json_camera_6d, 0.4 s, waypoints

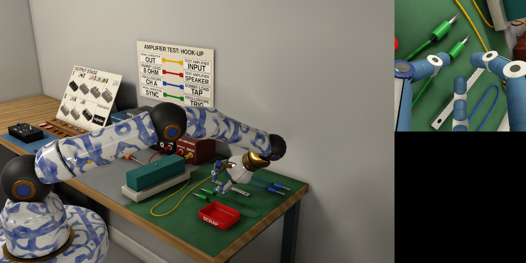R 72 167 1200, -55 49 68, 28 -66 70, 29, tips 0 -23 147, 19 11 147, -19 11 147. Base. Camera 631, -1 -94 -35
{"arm": {"position": [0.072, 0.167, 1.200], "rotation": [-0.789, -0.572, -0.222, 0.280, -0.657, 0.700], "gripper": 0.029, "thumb": [0.000, -0.023, 0.147], "index": [0.019, 0.011, 0.147], "middle": [-0.019, 0.011, 0.147]}, "base": [0.000, 0.000, 0.000]}

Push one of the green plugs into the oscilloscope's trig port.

{"arm": {"position": [0.074, 0.170, 1.202], "rotation": [-0.773, -0.577, -0.265, 0.255, -0.664, 0.702], "gripper": 0.029, "thumb": [0.000, -0.023, 0.147], "index": [0.020, 0.012, 0.147], "middle": [-0.020, 0.011, 0.147]}, "base": [0.000, 0.000, 0.000]}
